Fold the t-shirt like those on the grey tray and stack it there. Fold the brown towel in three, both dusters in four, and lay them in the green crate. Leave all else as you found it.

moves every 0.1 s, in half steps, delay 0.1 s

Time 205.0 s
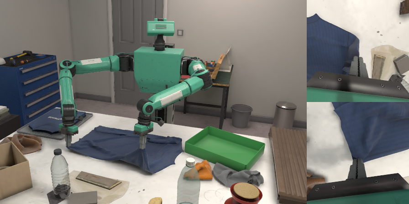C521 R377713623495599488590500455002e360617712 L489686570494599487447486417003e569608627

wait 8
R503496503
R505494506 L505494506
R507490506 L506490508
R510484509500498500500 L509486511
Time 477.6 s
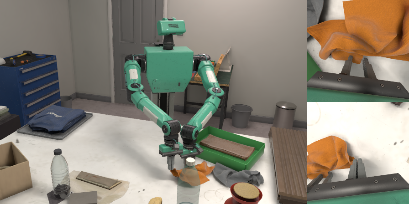C521 R526704553502599487408497462002e476633640 L553722582506600502405507468030e595643659

L505504506
L507502506500500500495
L507504506
L507504504500500500494
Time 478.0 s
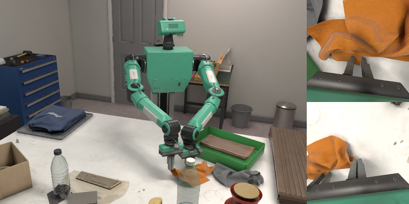C521 R526704553502599486408497462002e476633640 L553722582506600502405507468021e596644659

L509504505
L508504507501500498494
L507504506
L507504506500500500496
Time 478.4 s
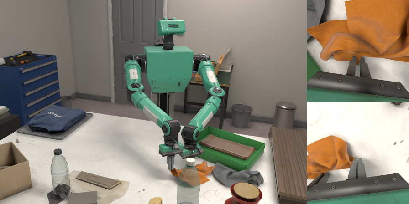C521 R526704553502599487408497462002e476633640 L554722582507600502405507468012e597644659

L507504506
L507506506500500500495
L507504506500500500495
L507506506
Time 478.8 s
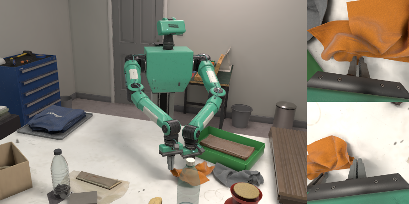C521 R526704553502599486408497462002e476633640 L556722582506600502405507468007e599644659

hold
L503506505
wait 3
R499494504500502500500 L503498505500502500500
R499490504500504500500 L502490507500504500500
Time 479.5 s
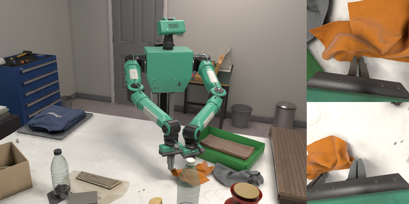C521 R526704553502599487407497462002e476633640 L556721583506600502405507469004e600643659

R498486506502506499500 L500478506500506500500
R496482507502508499500 L498464506500508500500
R494476507502510499500 L498452508499510502500
R494472507502512499500 L497448510499510502500
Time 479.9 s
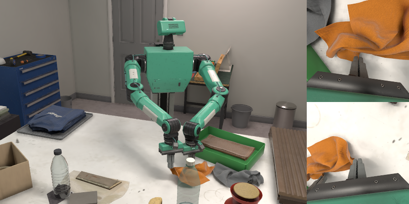C521 R525700554502599488405498468002e475631639 L556715584506600501403506475002e604640659

R493470508502512499500 L499444510499512502500
R491466508502514499500 L497440511501514502500
R489460509504518499500 L495436515501516502500
R488456511504522499500 L494434519499518502500
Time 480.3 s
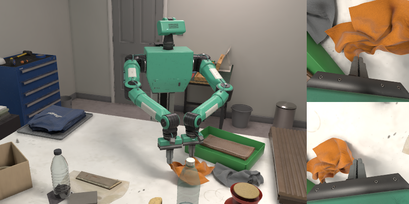C521 R524693554502600491402500479002e472628639 L555702586504600501401505485002e609634658

R489450516502522499500 L497434524500520500500
R489446517502522499500 L495432530502520501500
R484446518504524499500 L492434533501518502500
R486444519504524499500 L492432533499518502500
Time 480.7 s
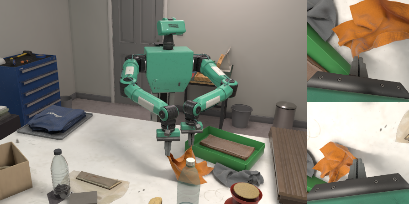C521 R521682557501600493400501496002e465622638 L553688591504600501400504500002e616627659

R485442521502522499500 L492432535499520502500
R484442520502522499500 L491432537501520502500
R484442520504522499500 L489436536501518502500
R484444520504522499500 L488436534501520502500
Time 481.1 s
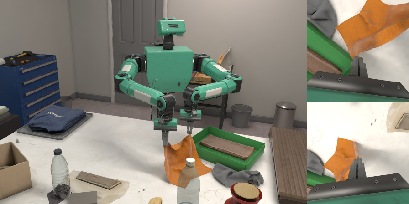C521 R517670561501600495401502513002e458616638 L551673599502600500401502514002e621621660

R484444520502522499500 L488438534500520500500
R481446521502522501500 L486438533500520500500
R481444521504522501500 L483440535500520500500
R480444523504520501500 L483440535499520502500
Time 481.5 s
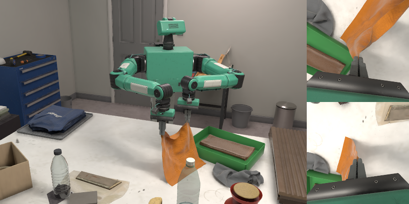C521 R513658565501600497405502530002e452611638 L548660606502600500405502530002e623614660

R482446524504520501500 L481444534502522501500
R480448523504520499500 L479446535502520501500
R481450521502518499500 L479450534500518500500
R482454520502516501500 L483452530499518502500e496468501
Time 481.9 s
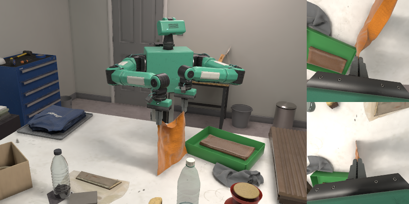C521 R509646569501600499410501544002e447606640 L544648613501600500410501544002e622608660

R484460518502514501500 L484460526499514502500e494464500
R489466516502512501500 L487466523500512500500e492472500
R490474514502510501500 L490476518500510500500e494480500
R493482510502508501500 L494484513500506500500e492494498
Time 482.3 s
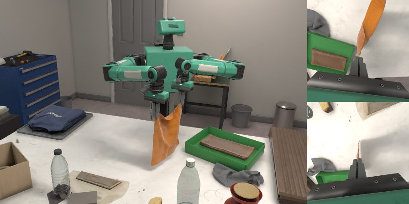C521 R506639573500600500415500552002e444603640 L541641617500600499415501553002e622601660

L498490508e496500499
hold
hold
R501496504
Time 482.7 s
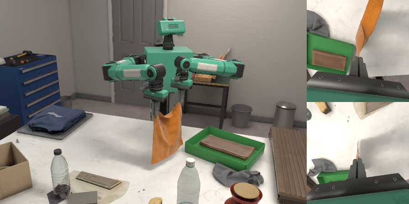C521 R506638573500600501416500554002e443602641 L540640618500600500415501553002e621601660

hold
hold
hold
hold
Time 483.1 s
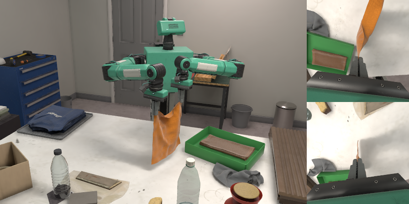C521 R505638573500600501416500554002e443602641 L540640618500600500415501553002e621601660

hold
R501498502
hold
hold
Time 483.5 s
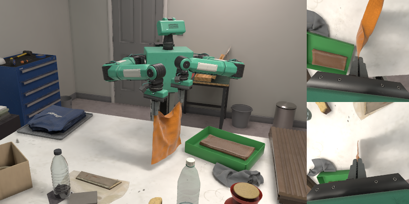C521 R505638573500600501416500554002e443602641 L540640618500600500415501553002e621601660

hold
hold
hold
hold
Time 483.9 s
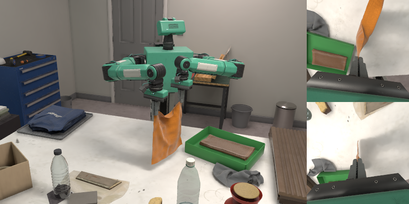C521 R505638573500600501416500554002e443602641 L540640618500600500415501553002e621601660

hold
hold
hold
hold
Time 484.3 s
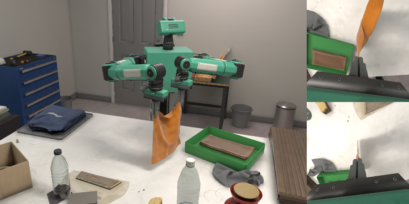C521 R505638573500600501416500554002e443602641 L540640618500600500415501553002e621601660

hold
R494500505 L498502508500502500500
R489504507498502499500 L494504513
R482508511 L490508518500502500500
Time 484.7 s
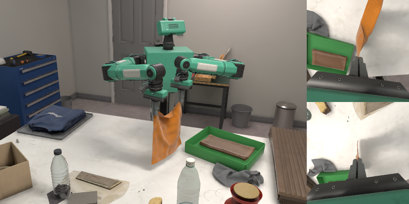C521 R504639573500600500416500554002e442603641 L539640619500600500416501554002e621601660

R475510513500502500500 L485510523500502500500
R473512515502504501500 L481512528500504500500
R468516516 L478514531
R465518519500504500500 L476518532500504500500
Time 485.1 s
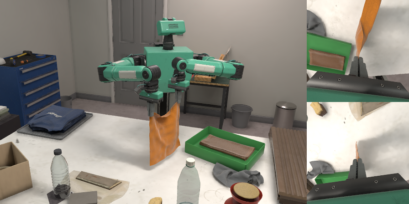C521 R498642576500600501417500556002e435605643 L535643624501600500417501556002e620603660

R461520520500504500500 L473520534500504500500
R460520521499504498500 L469520534500504500500
R462518522 L469518533498502499500
R463518525499500498500 L469518533497500497500
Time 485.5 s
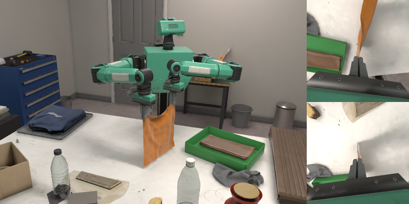C521 R489647580501600500419501558002e424608647 L529648631501600499419501558002e617605658

R467520528497500497500 L467520532497500497500
R466520529497500495500 L467522532497500497500
R466520529 L468522530497500497500
R468524530499500498500 L469524528499500498500
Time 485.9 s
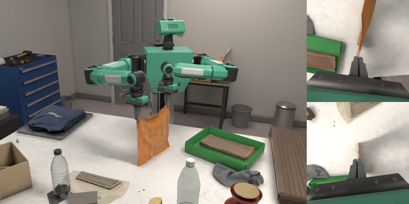C521 R481652586504600498419505558002e413612652 L521653638504600496419505558002e610606657

R470524529 L471526527
R471526527 L471526527
R471528527 L471528527498500499500
R471530527 L472530525
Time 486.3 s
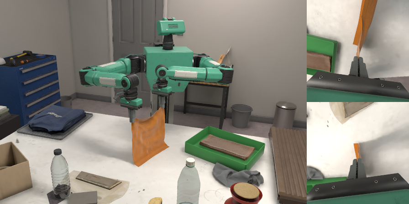C521 R474658591505600497419505558002e405615658 L514660643505600496419506558002e604609655

R471530527498500499500 L471532527
R472530525 L472532525
R472530525 L472532525500500500500
R471532527501502498500 L472530525
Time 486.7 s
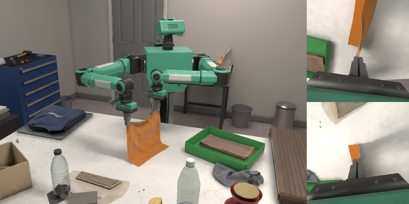C521 R467666596505600496419506558002e398618664 L507667648505600496419507558002e598613655

R471530527 L472530525
R473530527502500501500 L472530525
R474530525503500505500 L472532525501500502500
R472530525 L472532525503500505500
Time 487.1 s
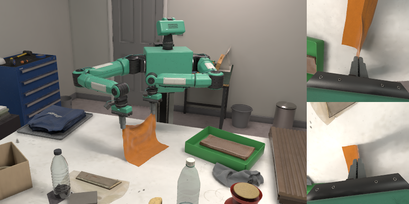C521 R461673602504600498419505558002e392620670 L500674653505600496419506558002e591617654

R472528525501500502500 L472530525503500505500
R474526525501500502500 L474528524
R476526524503500503500 L474528524501500502500
R477526520503500503500 L479524521501500502500
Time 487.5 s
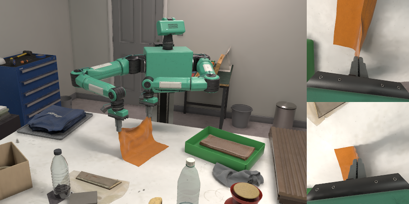C521 R454680607502600499419503558002e388622675 L494681658502600498418503558002e586622655

R480522517501500502500 L482522518503500503500
R485516516501500502500 L483518516
R487514515 L486514512501500502500
R490510512 L490510512
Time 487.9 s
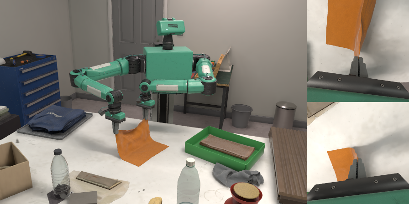C521 R450685610501600500419501558002e386623678 L490686661501600500418501558002e582625655

R493506508499500502500 L495508509
L498504506
hold
R501498502
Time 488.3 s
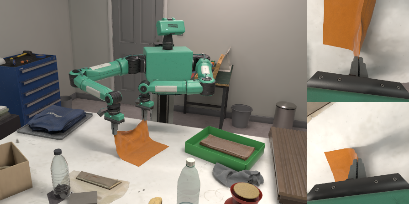C521 R449686610500600500419500558002e385623679 L489687662500600500418500558002e582626655

hold
hold
hold
R504498501
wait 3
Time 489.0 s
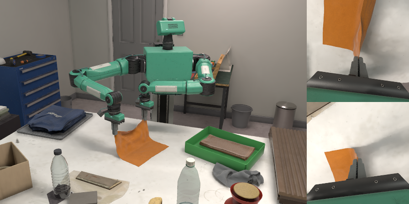C521 R449686610500600500419500558002e385623678 L489687662500600500418500558002e582626655

R507498498502500501500 L506498500499500502500
R514498494503500503500 L514498496501502502500
R522498488503502505500 L522498490503502505500
R528500483504502507500 L527500485505502506500
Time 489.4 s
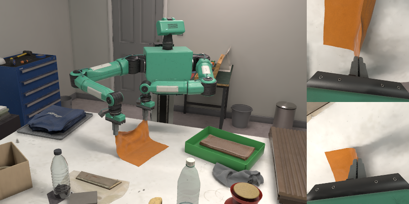C521 R452686609498600502419497559002e388624675 L491687661498600501419498559002e585627655

R530500482506502508500 L532502483505502506500
R533502481505502510500 L534502483506502508500
R533508481505502510500 L534508483506500508500
R533516481507500511500 L535514481506500508500
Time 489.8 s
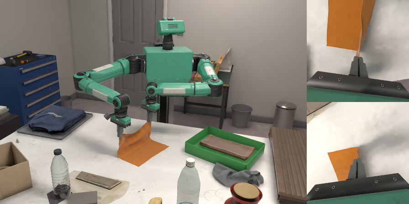C521 R459688604492599507420489559002e397625666 L499689656493600505420491559002e595629656

R533522481507500511500 L532522483507500511500
R530528482507500512500 L532528483507500511500
R530530482509500513500 L532530483507500511500
R530528482509500511500 L530530482505500510500
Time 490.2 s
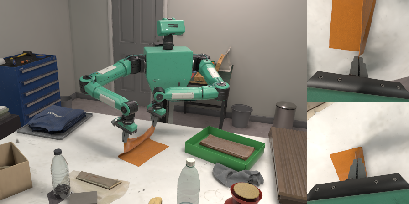C521 R466695599482597515422477558002e408628657 L506695651484598512421480558002e606635658

R529528481507500511500 L529530481505500510500
R526530483507500512500 L528530483508500509500
R526532483509500513500 L526532483508500509500
R526532483509500513500 L527534481507500511500
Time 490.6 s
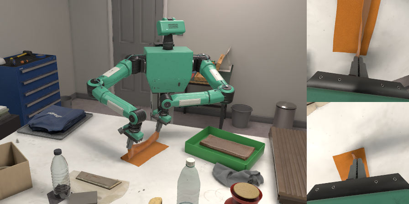C521 R471701595474595520424467556002e421632650 L511702648479596517422473557002e613641661

R525532485507500511500 L526534483507500511500
R525532485507498511500 L525534485507500511500
R523532486507498511500 L523532486505500510500
R523530486507500511500 L524530484506500508500
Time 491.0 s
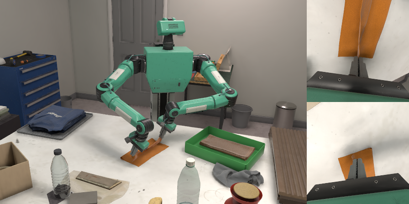C521 R477709591467591526427457553002e435636645 L517710643471593522425464555002e619647665

R520526487505500510500 L520528487506500508500
R517524491504500507500 L517524491504500507500
R512518493503500505500 L512518493
R507510496503500505500 L507510496501500502500
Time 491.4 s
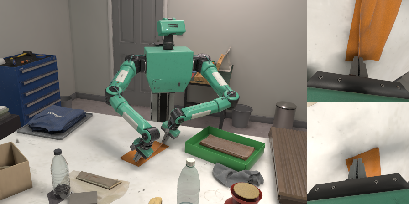C521 R480715588462587530430451552002e446639643 L520716641467591525427458554002e622651667

R504502499 L504504499
hold
hold
R499498504
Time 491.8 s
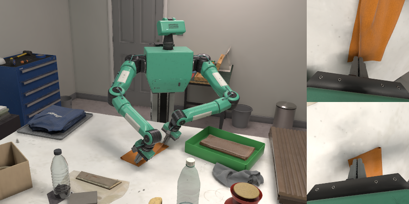C521 R481715588460587531430450551002e448640642 L521716640466590526427457554002e622652668

R499498504500500500510 L499498502500500500508
R502498501500500500508 L502498501
R504498499500500500509 L504498499500500500511
R504496499 L504498499
